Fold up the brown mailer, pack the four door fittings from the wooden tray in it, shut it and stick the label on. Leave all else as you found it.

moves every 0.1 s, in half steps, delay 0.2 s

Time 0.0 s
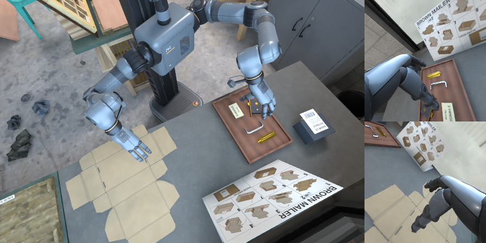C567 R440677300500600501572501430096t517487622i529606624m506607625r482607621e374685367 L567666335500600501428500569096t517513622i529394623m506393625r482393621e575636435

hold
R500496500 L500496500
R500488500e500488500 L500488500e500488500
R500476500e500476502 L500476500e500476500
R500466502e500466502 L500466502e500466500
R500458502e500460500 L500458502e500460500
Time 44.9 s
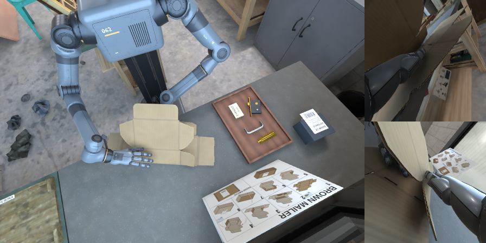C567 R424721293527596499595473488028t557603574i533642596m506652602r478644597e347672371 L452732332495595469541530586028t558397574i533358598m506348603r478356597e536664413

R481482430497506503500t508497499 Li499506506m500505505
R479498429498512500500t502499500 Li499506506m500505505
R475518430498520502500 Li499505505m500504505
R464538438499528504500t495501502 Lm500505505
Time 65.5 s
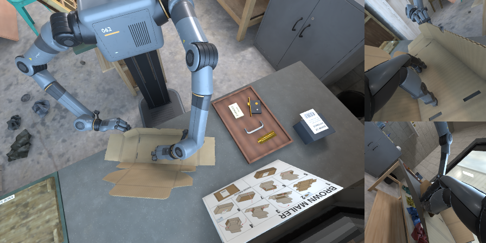C567 R410715329561577483579439505000t516541623i524552625m506550624r487551621e316646389 L466718298498600499600502492086t516505624i528401625m506404624r483400621e510614356

R564496472511500502500
R567496486518500500500r500501500
R567498498524500499500
R566500515520500498500
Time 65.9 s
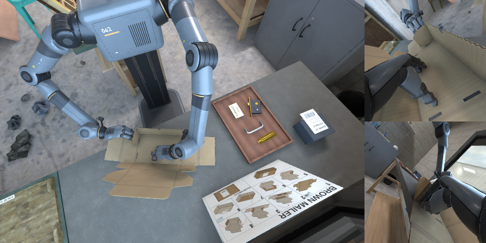C567 R420714320561578488579439501000t516541623i524552625m506550624r487551621e321650379 L466718298498600499600502492086t516505624i528401625m506404624r483400621e510614356

R558502524512500499500
R534500517
R512502508
hold
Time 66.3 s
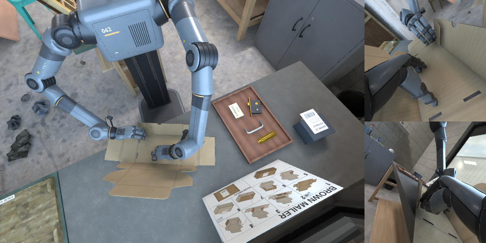C567 R434714323562579499578438492000t516540623i524551624m506550624r487552621e326654372 L466718298498600499600502492086t516505624i528401625m506404624r483400621e510614356

hold
hold
R476502483496500501500t502518493i499491496m500496498
R451502470492500500500t505531485i499483492m500492496
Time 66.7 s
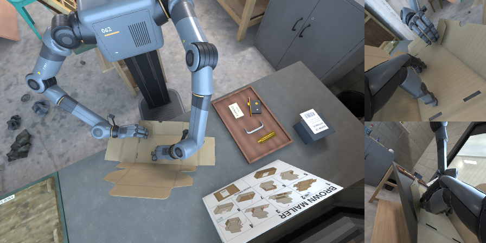C567 R436714324562579499578438491000t516540623i524551624m506550624r487552621e326654372 L466718298498600499600502492086t516505624i528401625m506404624r483400621e510614356

R438504476484500501500t506535480i498479489m500490494
R434504489480500502500t507533481i498479489
R432504496486500501500t507532482
R431504492497500503500
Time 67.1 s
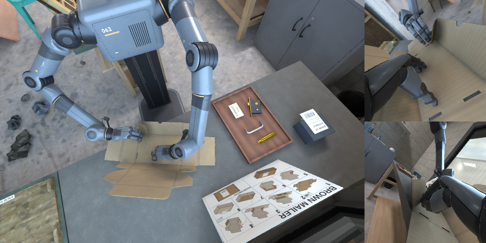C567 R427714320561579494579438496000t515545622i524551624m506550624r487552621e323652375 L466718298498600499600502492086t516505624i528401625m506404624r483400621e510614356

R426498471509500504500
R423492447517498505500t506527484i498481490m500491495
R436492428520498506500t504520489i499485493m500493496
R456494415520500506500t503513493i499490496m500496498
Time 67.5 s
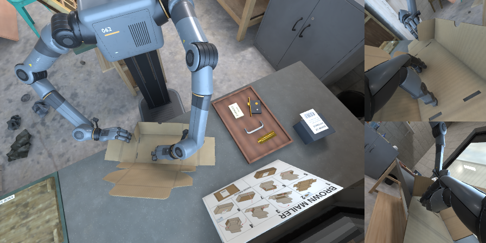C567 R410713318560580491580440498000t515547621i524551624m506551624r487552621e318645378 L466718298498600499600502492086t516505624i528401625m506404624r483400621e510614356

R476500405515500505500t502505497i500495498m500498499
R490506396513500503500t501497499i500499500m500501500
R495508389511500504500t500497500i500500501m500501501
R494510387509500504500
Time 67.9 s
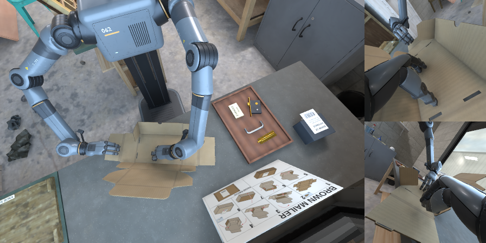C567 R399711300558582502581443491000t515545621i524552625m506551624r487552621e322643366 L466718298498600499600502492086t516505624i528401625m506404624r483400621e510614356

R494510403509500504500
R503510428509500504500
R535510462509502496500t500501500
R561508491508504488500i500499499m500499499
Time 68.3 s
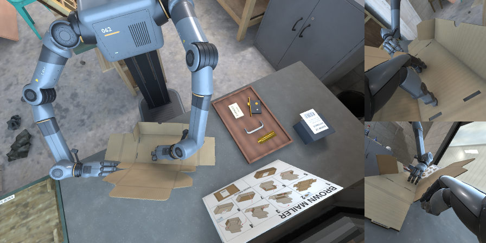C567 R398712278557582509582444487000t515541622i524553626m506552625r487552621e339649349 L466718298498600499600502492086t516505624i528401625m506404624r483400621e511614356

R544510523504504489500
R513508550
R493506565500502498500t501502500i500499500
R494504567m500499500
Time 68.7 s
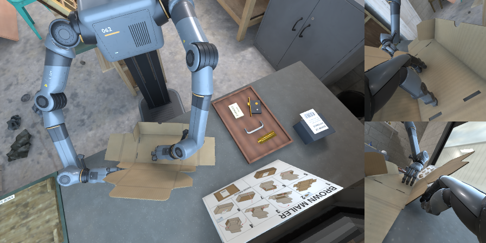C567 R407714276562577512578440483000t515541622i524552625m506552625r487552621e346653346 L466718298498600499600502492086t516505624i528401625m506404624r483400621e510614356

R504502567498500498500
R516500568494500499500i500498499
R531498559490500500500i500498499
R542496544488500501500m500498499
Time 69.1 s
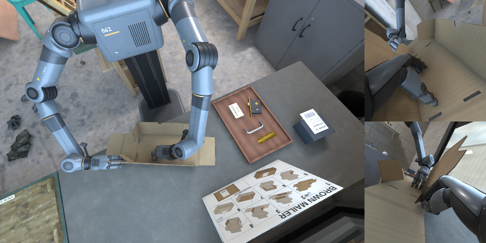C567 R407714291563577511578440483000t515542622i524552625m506552625r487552621e333651357 L466718298498600499600502492086t516505624i528401625m506404624r483400621e510614356

R557494527485500499500
R566494513484500499500
R571498499478500501500
R569504487474500501500
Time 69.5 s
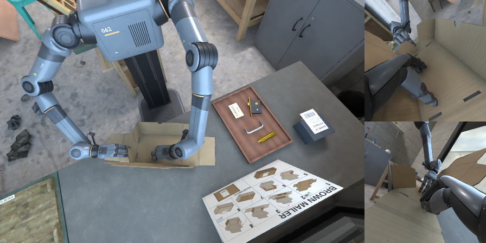C567 R415713301562578503578439488000t515541622i524552625m506551625r487552621e328651364 L466718298498600499600502492086t516505624i528401625m506404624r483400621e510614356

R562508473478500501500
R551510463486500501500t501502499
R531508471494500501500
hold
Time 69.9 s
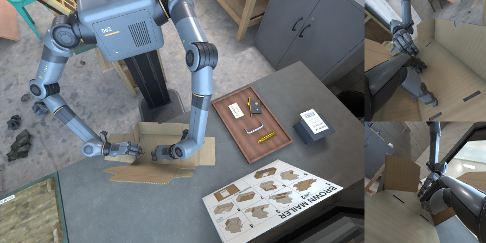C567 R430713299561578490579438499000t516541622i524552625m506551625r487551621e333656363 L466718298498600499600502492086t516505624i528401625m506404624r483400621e510614356

Rt500503500
R500502498500500500500
hold
Ri500498499
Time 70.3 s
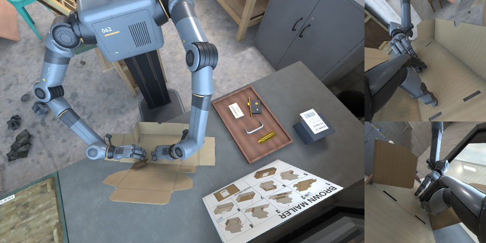C567 R434714295561578487579439501000t516541622i524552625m506551625r487551621e336658360 L466718298498600499600502492086t516505624i528401625m506404624r483400621e510614356

Rt501502499i500497499
hold
R502504498
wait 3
R485500515504498499500
R466496532508496500500
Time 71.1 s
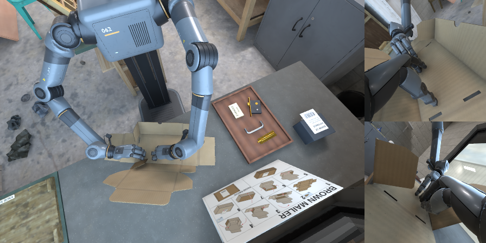C567 R433714296561578487579439501000t516542622i524552625m506552625r487551621e336658361 L466718298498600499600502492086t516505624i528401625m506404624r483400621e510614356

R452496526516496501500
R447496511524498499500
R443500502524500499500
R443504500516500499500
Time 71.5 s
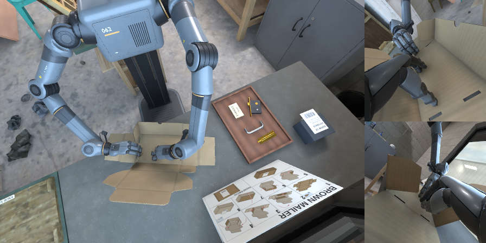C567 R427713301561579493579439499000t516542622i524552625m506552625r487551621e331654363 L466718298498600499600502492086t516505624i528401625m506404624r483400621e510614356

R440502507495500497500
R438498515474500493500
R436494534463500491500
R440488543461500492500
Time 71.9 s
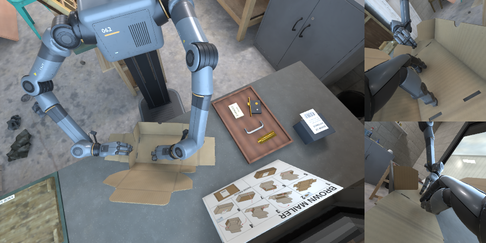C567 R414713303563578500578437494000t516542622i524552625m506552625r487551621e326650366 L466718298498600499600502492086t516505624i528401625m506404624r483400621e510614356

R463492528474500495500
hold
R503502495
hold
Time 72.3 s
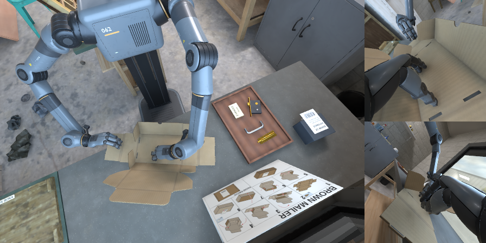C567 R401710310566573481575435510000t516542622i524552625m506552625r487551621e319647380 L466718298498600499600502492086t516505624i528401625m506404624r483400621e510614356

R496502499 L502518508e505514503
R472500504500500500500 L501484504502500500500t500502499i500498500m500495501r500498500e520494506
R449496511498500498500 L498444502500496500500t501506499i500495500m500492501r500495500e537466511
R442496516497500497500 L504426509500476498500t501507498i501494499m500492500r499494500e561444526
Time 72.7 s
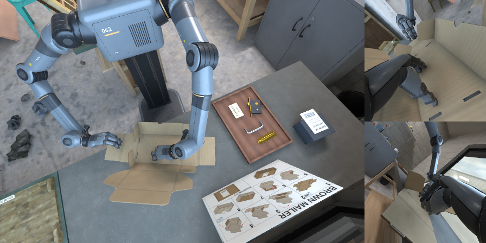C567 R401710310566572481575434510000t516542622i524552625m506552625r487551621e319647380 L466718298498600499600502492086t516505624i528401625m506404624r483400621e511614356

R443496520497500497500 L512436530501456496500i500495499
R449498519497500497500 L523448550503448495500t500503499
R452500516495500497500 L530456565503446497500r500499500
R457502517495500497500 L534464575503448497500
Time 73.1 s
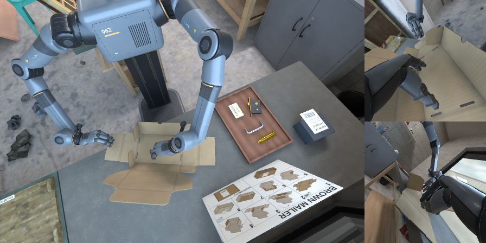C567 R389710313568571479574433511000t516542622i524552625m506552625r487551621e316643384 L467705301500600500600500510096t517511622i529394624m506394625r482394621e523603361

R461502518497500495500 L533470579503450495500
R464516522498498490500t501501500i500499500m500500499r500501500 L528476574503448495500
R464530524499496484500t500497500i500503500m500503499r500504500 L520484565503448495500
R468546521500496482500t500495501i500505500m500505500r500506500 L506494548503450495500
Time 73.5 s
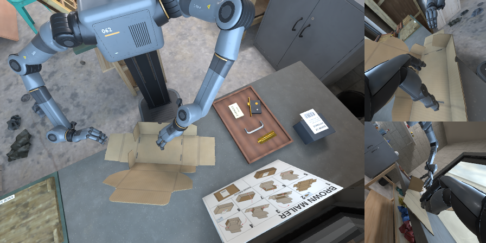C567 R380709317570568477572431514000t516542622i524552625m506552625r487551621e314640388 L475697317503600502587496549096t517513622i529394624m506393625r482393621e536587375

R475554518501496484500t500495501 L488502531503450497500
R486550513499496488500 L466508524504448499500
R497540507500496492500t501497500i500503500m500503500r500503500 L449510521504448499500e481516469
R504532501t501492501i501508500m500508500r499507500 L451512519503448497500e485536466
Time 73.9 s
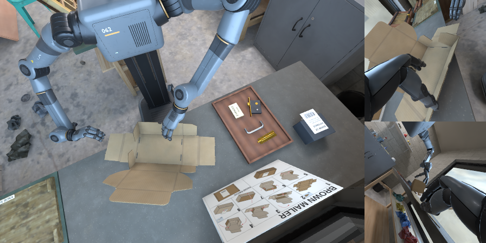C567 R373718322578558479562423516001t516538623i524556625m506556625r487557621e319650387 L476694328504600506561493579096t517513622i529394624m506393625r482393621e539581381

R508530500m500508500r499508500 L460522513503452497500e482548463
R510526500 L477554499503470497500e483562461
R512524499t500497500 L491582486506488499500e493584469
R514522497 L499582484e500582482
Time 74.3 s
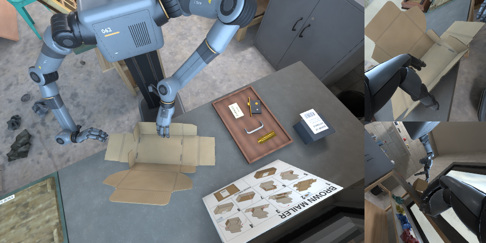C567 R373726323581555480558421517014t517531624i525563625m506562625r486563621e324657385 L466698332502599510526489596096t517513622i529394624m506393625r482393621e535587374

R514520499 L502566489502500500500
R511514502 L501544496
R506508501t500499500i500501500m500501500r500501500 L500528498t500491502i500503501m500503500r500503500
R506504499t500493500i501507500m500507500r499506500 L500518498506500499500i500505501m500505500r500505500
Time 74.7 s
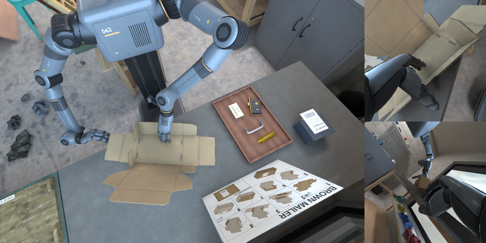C567 R376731323581555480559421517020t516529624i525565625m506565625r486566621e328660383 L465714330503599514520486597096t517513622i529394624m506393625r482393621e533603369

R507502496i501508500m500508500r499507500 L501512496516500497500i499505501m500506500r500505500
R507502496 L501510494520502498500t500499500i500504500m500507501r500505500
R507500496m500504500 L501510494520502498500i500501499r500505500
R510498498m500503500 L501510496518500496500i500499499
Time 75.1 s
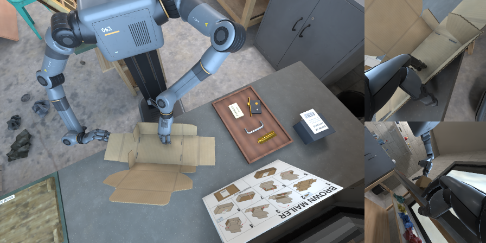C567 R377732323581555480559421517029t516524624i526570625m506570625r485570621e329661383 L465716328504599515520484597090t517505624i528401626m506397623r482398621e532604367

R510498500 L500512498518500496500i500498498
R510500498500500500500 L499512496516500497500r500501500e481492488
R507500496 L501514496516500497500i500499498m500503501r500504500e486502491
R509500496 L501518496516500497500i500505498m500509500r501509500e477498487
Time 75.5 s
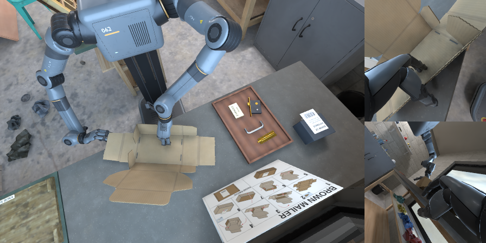C567 R379731323581555480559421517035t516522624i526573625m506574625r485573621e328661383 L464714326505597524520476595086t517506623i528406627m506403624r483402621e527599364

R509500496m500500499 L502518498514500497500i499509499m500513500r501512500
R512500498 L502518500514502497500i499510499m500512500r501512500
R514500497m500499500 L502516500514502497500t500493501i500500501m500498500r500503500
R510500498m500499500 L502516500514500497500t500490502i500500501m500494500
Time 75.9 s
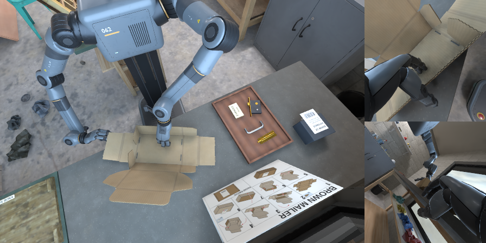C567 R380731323581555480558421518035t516522624i526573625m506574625r485573621e328661383 L463714324506596529519470594080t517507623i528410624m506411624r484410621e524599363

R508500498 L502518500511500496500
R508500498m500499500 L502520500511500496500
R509500496 L502520500511500496500r500499500
R509500496 L502520500509500496500
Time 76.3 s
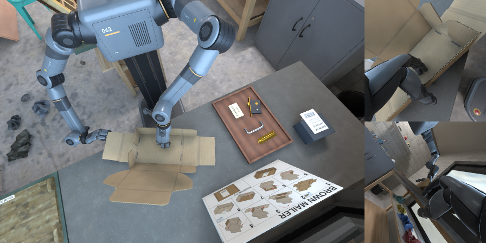C567 R382731323581555480558421518035t516521624i526573625m506573624r485573621e328661383 L463714322506594534520466592072t516501624i527415625m506412624r484414621e520596361

R507500496 L504522499509500496500
R507500496
R507500496 L505520503
hold
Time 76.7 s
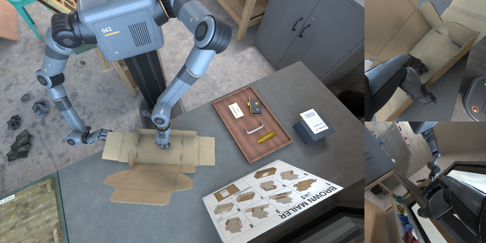C567 R384731323581555480559421517034t516521624i526573625m506572624r485573621e328661384 L463714321507593537520462591068t515500624i527418625m506414624r484413621e518595360

L505520503
hold
hold
R513480501t500495500i500504500m500505501r500505500 Li501492501r500499500
R522460506500502502500t500492500i501507500m500508501r499509500 Lt502499500i501491500m500494501r500497500
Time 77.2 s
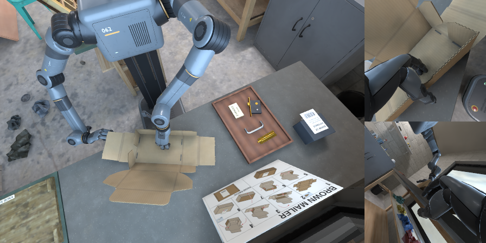C567 R385731323581555480559421517034t516521624i526573625m506572624r485573621e328661384 L463714321507592537520462590067t515500624i527419625m506414624r484413621e517595360

R526454505501502504500m500507500r499510500 L506520507t502500499i501488500m500492501r499494500
R527454502501500504500r499508499 Lr499494500
R528456498r500505499 Li501485500m500491501
R529458494500500502500m500501500 Li502483499m500490501
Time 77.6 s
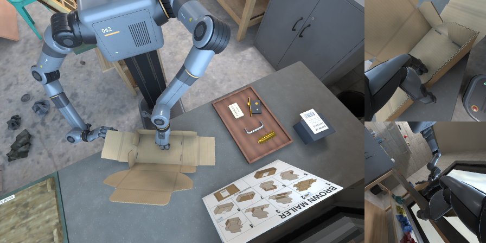C567 R389724324580557479560422517047t516515624i526578625m506579625r484580621e323657387 L463714321507592537520462590067t516500624i527419625m506414624r484410621e517595360

R532458485499502504500t501494500i501506500m500507500r499507500 L506520507508500498500i502481499m500488501r500497500
R534458476499502506500r499506500 Li502479498m500488501r500497500
R534460466m500505500 Li502478498m500487501
R532466458503502503500m500501500 Li502477497m500487501
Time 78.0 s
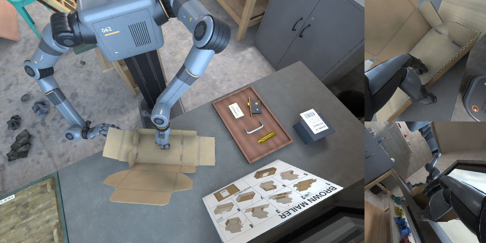C567 R395714323578559479562424517051t516513624i527581625m506581625r484584620e319651389 L463714321508593537519462591069t517500623i527417625m506412624r483407621e517595360

R526480458513508501500r500500501 L505522503i502475496m500486501
R520494459522512499500r500497501 Lt500501500i503474495r500501500
R516500460532518497500 Li503473494m500486500
R514502458540522494500m500501500r500497500 Li503472494
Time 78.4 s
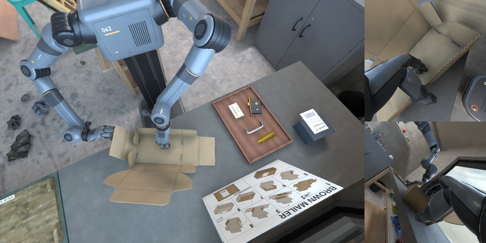C567 R402706316576562479564425512060t517508624i527585625m506585625r484590620e319649386 L463713322508593537519462591072t517500623i527415626m506409624r483405621e517595360

R512504459543524493500 Lt500499500i503472493m500485500
R511504457547528492500 Li503471493
R511504457547528492500 Li503471492
R509506455547528492500 Li503470492
